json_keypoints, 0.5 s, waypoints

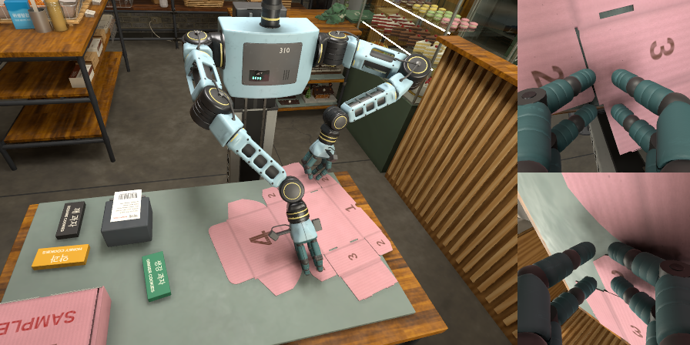R 683 3 35, 64 18 -75, -77 16 -62, 10, tips 19 -15 131, 19 11 130, -19 14 131, -19 -15 131. L 323 139 33, 15 -23 -96, -3 -97 22, 13, tips 19 14 131, 19 -15 131, -19 -14 131, -19 15 131. Base. Camera 1073 -291 776, -71 21 -67, 22 97 7
{"right": {"points": [606.4, -19.2, 124.9, 694.6, 0.6, 44.6, 671.7, 5.3, 26.1], "thumb": [18.6, -14.5, 130.7], "index": [18.6, 11.5, 129.7], "middle": [-18.6, 14.4, 131.0], "ring": [-18.6, -14.5, 131.1]}, "left": {"points": [304.5, 166.6, 148.0, 322.4, 123.6, 36.2, 323.5, 155.4, 28.9], "thumb": [18.6, 14.2, 131.0], "index": [18.6, -14.6, 131.1], "middle": [-18.6, -13.9, 130.6], "ring": [-18.6, 15.0, 131.5]}, "base": [0.0, 0.0, 0.000]}

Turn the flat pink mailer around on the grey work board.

{"right": {"points": [592.4, -62.9, 143.8, 644.4, -45.7, 35.6, 610.5, -44.3, 25.4], "thumb": [18.6, -14.7, 130.8], "index": [18.6, 17.6, 131.8], "middle": [-18.6, 14.7, 131.1], "ring": [-18.6, -14.8, 131.2]}, "left": {"points": [316.2, 218.0, 147.2, 334.2, 175.1, 35.4, 335.3, 206.8, 28.1], "thumb": [18.6, 14.4, 131.0], "index": [18.6, -14.5, 131.4], "middle": [-18.6, -15.1, 131.3], "ring": [-18.6, 14.6, 131.4]}}
